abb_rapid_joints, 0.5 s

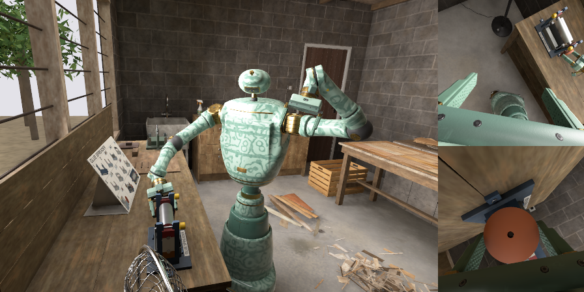R joints 59 28 -68 62 125 -31 -40, 653 -94 72, 52 74 -44, -71 65 26, 83. L joints 102 71 -47 120 -132 143 1, 378 329 442, 40 -13 -91, 5 -99 16, 110. Torso joints 370. Base. Camera 1305 569 616, -81 -51 -27, -54 84 4
T_ROB_R: MoveAbsJ [59.2,28.4,-68.2,61.8,125.0,-31.0,-40.0], vmax, fine, tool0;
T_ROB_R: g_MoveTo 82.9;
T_ROB_L: MoveAbsJ [102.3,71.1,-46.8,119.8,-131.9,142.9,0.8], vmax, fine, tool0;
T_ROB_L: g_MoveTo 110.0;
Set_torso [370.0];
Set_base [0.0,0.0,0.0];

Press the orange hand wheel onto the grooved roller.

T_ROB_R: MoveAbsJ [60.1,24.5,-67.1,56.5,125.6,-32.5,-41.3], vmax, fine, tool0;
T_ROB_R: g_MoveTo 72.9;
T_ROB_L: MoveAbsJ [102.0,71.2,-46.8,119.5,-131.8,142.5,0.6], vmax, fine, tool0;
Set_base [-0.2,-0.1,-0.1];
